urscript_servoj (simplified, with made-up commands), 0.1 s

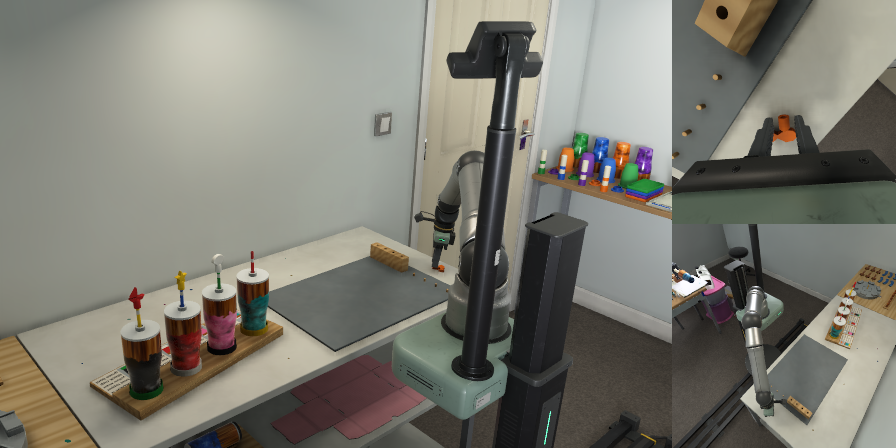R joints 48 66 7 64 1 49 -86, 537 -441 30, 10 8 -99, 65 -76 0, 28. Torso joints 587. Base. Camera -760 1164 986, 69 -61 -38, -66 -76 2
servoj([0.8303, 1.1564, 0.1193, 1.1249, 0.0203, 0.8500, -1.5066])
rq_move(191)
set_torso([0.587])
set_base([0.000, 0.000, 0.0000])

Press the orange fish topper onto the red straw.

servoj([0.8148, 1.1782, 0.0892, 1.1164, 0.0554, 0.8351, -1.5292])
